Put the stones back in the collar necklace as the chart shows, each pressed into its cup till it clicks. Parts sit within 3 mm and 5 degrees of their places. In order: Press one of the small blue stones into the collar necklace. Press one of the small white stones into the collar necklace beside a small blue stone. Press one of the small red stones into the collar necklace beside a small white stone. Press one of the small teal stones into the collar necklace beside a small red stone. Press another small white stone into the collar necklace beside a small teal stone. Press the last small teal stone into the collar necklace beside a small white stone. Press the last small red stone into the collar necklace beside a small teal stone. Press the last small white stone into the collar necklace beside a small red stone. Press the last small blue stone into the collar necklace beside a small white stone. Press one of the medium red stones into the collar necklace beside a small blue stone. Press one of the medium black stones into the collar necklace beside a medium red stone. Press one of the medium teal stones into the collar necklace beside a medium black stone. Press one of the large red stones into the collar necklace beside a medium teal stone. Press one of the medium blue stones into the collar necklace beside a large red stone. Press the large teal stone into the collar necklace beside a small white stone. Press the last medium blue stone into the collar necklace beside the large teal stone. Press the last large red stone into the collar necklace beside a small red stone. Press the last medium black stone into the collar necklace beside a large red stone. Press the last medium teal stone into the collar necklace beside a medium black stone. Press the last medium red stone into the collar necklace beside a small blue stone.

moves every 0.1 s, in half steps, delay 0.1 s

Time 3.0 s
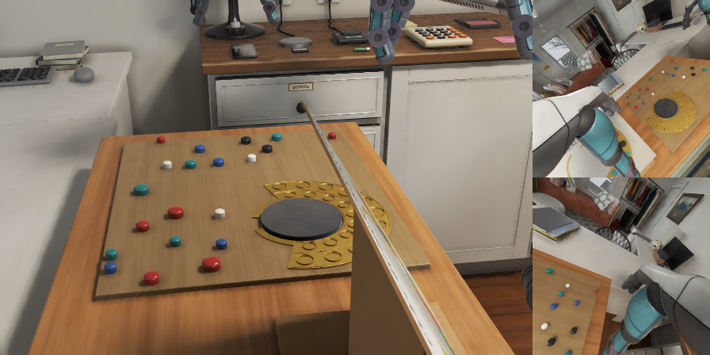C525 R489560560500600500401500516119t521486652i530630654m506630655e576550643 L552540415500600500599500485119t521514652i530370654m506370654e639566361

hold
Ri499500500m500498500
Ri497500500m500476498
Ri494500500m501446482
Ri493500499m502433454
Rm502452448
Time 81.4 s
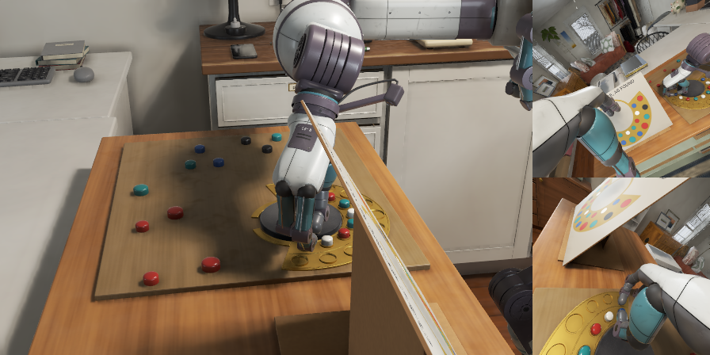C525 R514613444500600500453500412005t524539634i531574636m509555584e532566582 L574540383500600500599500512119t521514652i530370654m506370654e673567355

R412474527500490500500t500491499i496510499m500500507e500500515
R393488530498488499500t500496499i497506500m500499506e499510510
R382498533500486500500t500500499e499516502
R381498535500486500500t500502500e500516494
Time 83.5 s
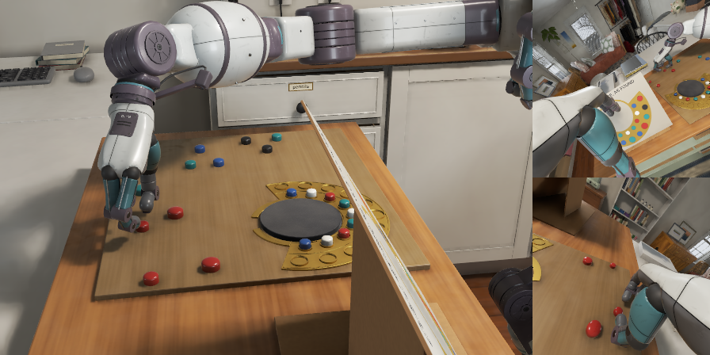C525 R454616461500600500477500403014t524533633i526582635m509554592e533573569 L574540384500600500599500512119t521514652i530370654m506370654e673567355

R500508500t500502500i501495500
R500502500i501495500
Rt500502500i501495500
Rt500503500i500495500
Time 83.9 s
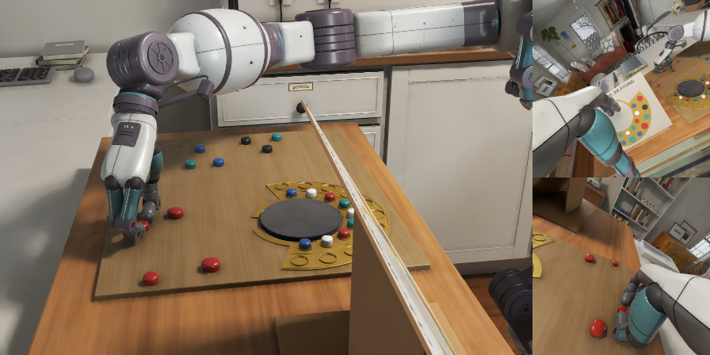C525 R454618461500600500477500403008t524537633i527576635m509554592e533574569 L574540384500600500599500512119t521514652i530370654m506370654e673567355

Rt500503500i500495500
Rt500499500i500499500
Rt500501499i500498499
R500500500t501504498i501496498m500500497
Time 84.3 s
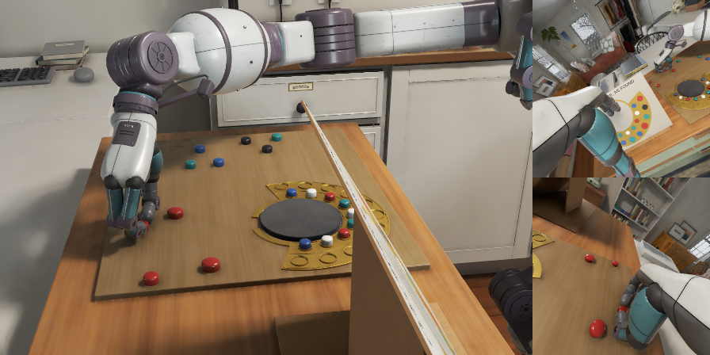C525 R454618461500600500477500403005t524538634i527573636m509554592e533574569 L574540383500600500599500512119t521514652i530370654m506370654e673567355

R500492500t501505498i501496498m500499496
R504480501t500506498i501494497
R522466512500502500500t500506498m500500496
R543460526m500500496
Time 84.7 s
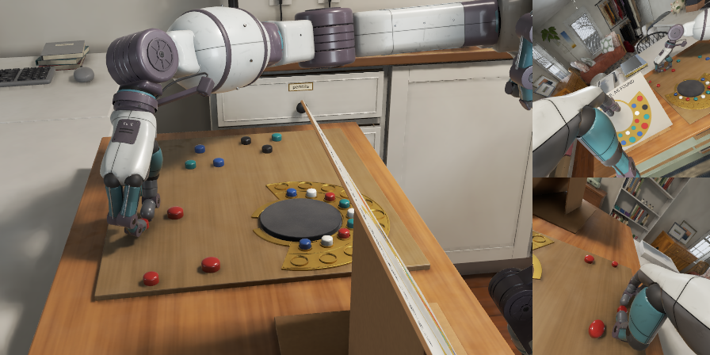C525 R455617461500600500477500403004t524538633i527572636m509553589e533574569 L574540383500600500599500512119t521514652i530370654m506370654e673567355

R569470545500504500500m500500496e499486601
R589484556m500500496e504492619
R599496563501504498500e510498622
R602502562499504498500m500500496e515502618
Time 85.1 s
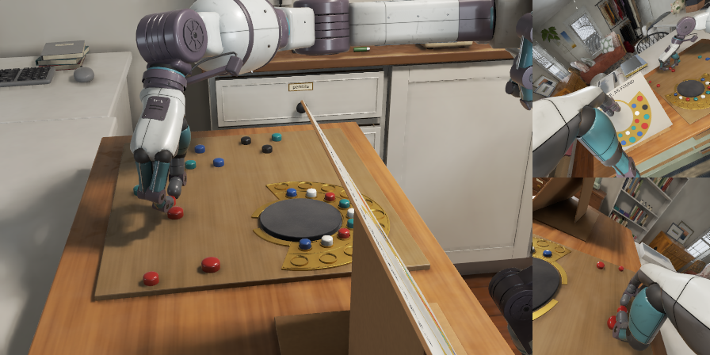C525 R467611468498600500474500403004t524538633i527572636m509553584e533571587 L574540383500600500599500512119t521514652i530370654m506370654e673567355

R602504560499504496500
R602502560499504496500m500501497
R602500562501504496500
R598502561501504498500e528496590
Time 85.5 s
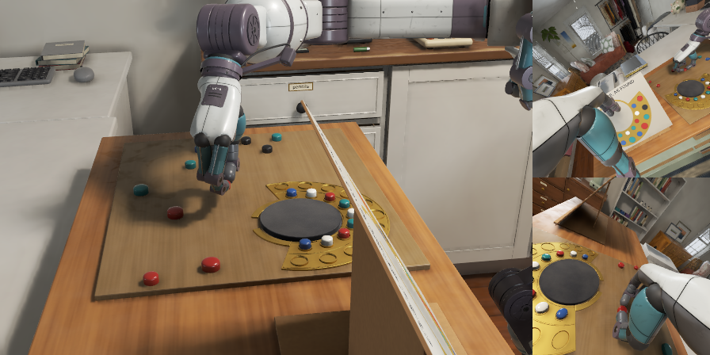C525 R487611480499600500471499404004t524538633i527572636m509554580e536571609 L574540383500600500599500512119t521514652i530370654m506370654e673567355

R587502554501504496500m500502499
R570504541
R542512523
R518520511501500498500
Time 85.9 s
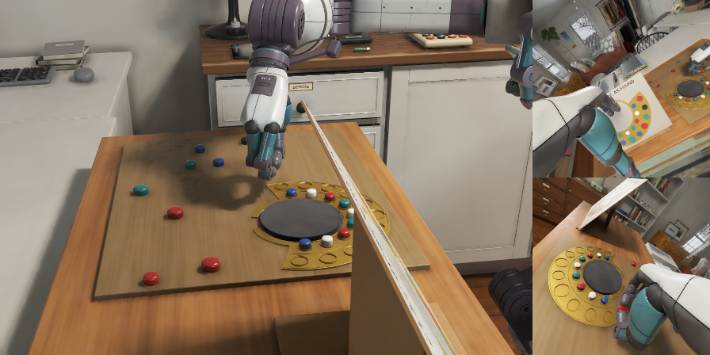C525 R504611491499600500469499405005t524538633i527572636m509556578e541571625 L574540384500600500599500512119t521514652i530370654m506370654e673567355

R503520503
R500512500501500498500t500504499i501496498
Rt500503499m500499502
Rm500499504
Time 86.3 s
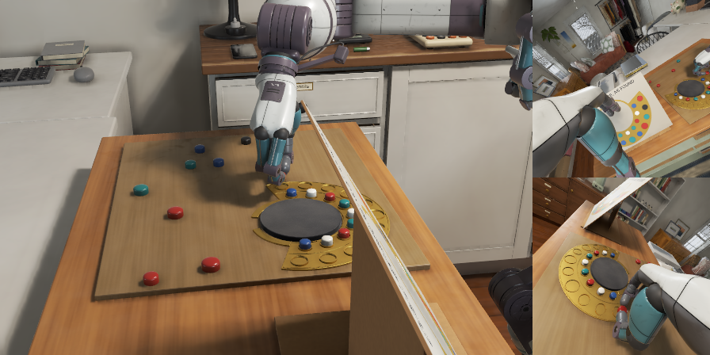C525 R506614493500600500468500405005t524538633i527572636m509556578e542573627 L574540383500600500599500512119t521514652i530370654m506370654e673567355

R500502500i500497498m500499505
hold
hold
Rm500500501
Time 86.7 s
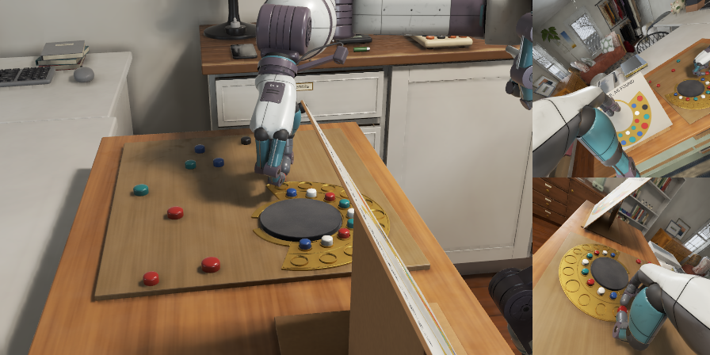C525 R506614493500600500468500405005t524538633i527572636m509555583e542573627 L574540384500600500599500512119t521514652i530370654m506370654e673567355

Rt501504499i501495498
R503502497t501507498i502493497
R505506495t501509496i502491495m500500498
R505510495m500500497
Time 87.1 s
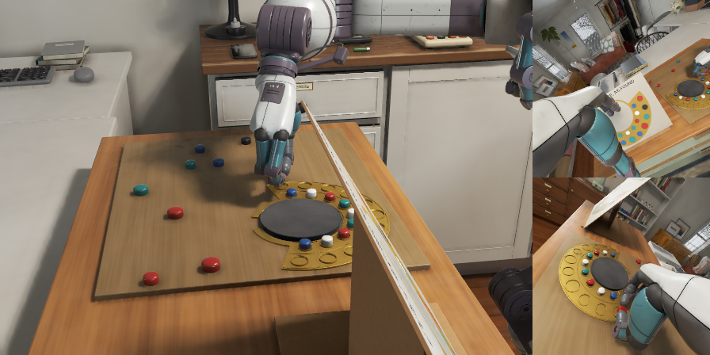C525 R507615492500600500468500405005t524539634i527572636m509555584e542573627 L574540384500600500599500512119t521514652i530370654m506370654e673567355

R502510499t500510496i501490495m500500496
R502510501m500501497
R500510500t500508497i501491496
R500516500t501508497
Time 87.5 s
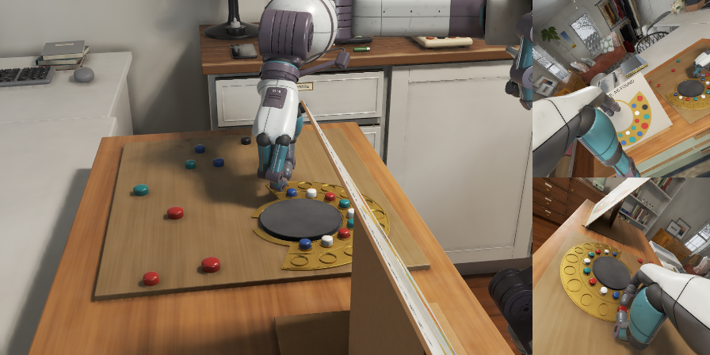C525 R507617492500600500468500405005t524539634i527572636m509556580e542574626 L574540384500600500599500512119t521514652i530370654m506370654e673567355

R500522500m500500499e501504502
R500528500t501510496i502490495
Rt501511496i502489494
R499514502t502513495i502488494
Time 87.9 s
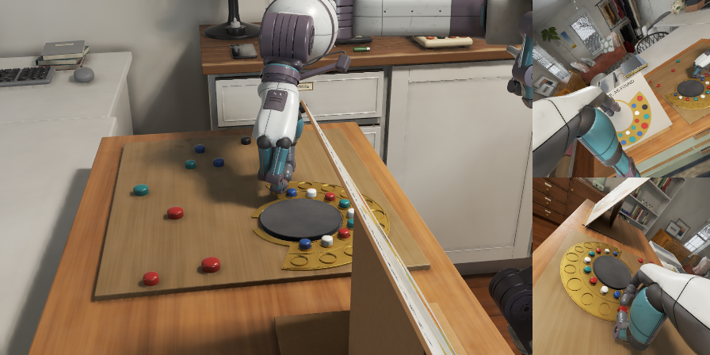C525 R507618492499600499468499405006t523538633i527572635m509556579e542574627 L575540384499600500599501512119t521514652i530370654m506370654e673567355

R499502502t502515495i502486494
R499500502t502516494i503485493
Rt502517493i503484491
hold
